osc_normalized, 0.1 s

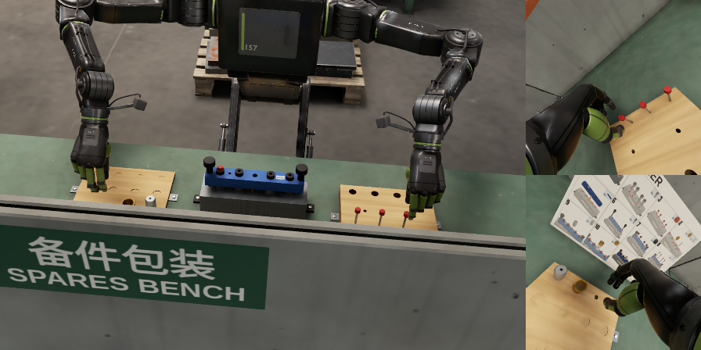R 565 -349 899, 0 0 -100, 100 1 0, 25, tips 15 27 125, 24 67 125, 6 67 125, -10 40 66, -22 39 59. L 583 366 920, 1 0 -100, -100 -1 -1, 21, tips 15 -21 125, 15 -72 125, 6 -43 74, -9 -40 65, -21 -39 59. Base. Camera 1545 74 1869, -73 -3 -68, -8 100 4

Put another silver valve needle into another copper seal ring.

[0.000, 0.000, 0.000, 0.000, 0.000, 0.000, 0.47, 0.000, 0.000, 0.000, 0.000, 0.000, 0.000, 0.000, 0.000, 0.000, 0.000, 0.000, 0.000, 0.000, 0.000, 0.000, -0.004, -0.005, 0.000, 0.000, 0.000, 0.000, 0.56, 0.000, 0.000, 0.000, 0.000, 0.000, 0.000, 0.000, 0.000, 0.000, 0.000, 0.000, 0.000, 0.000, 0.000, 0.000, 0.000, 0.000, 0.000]
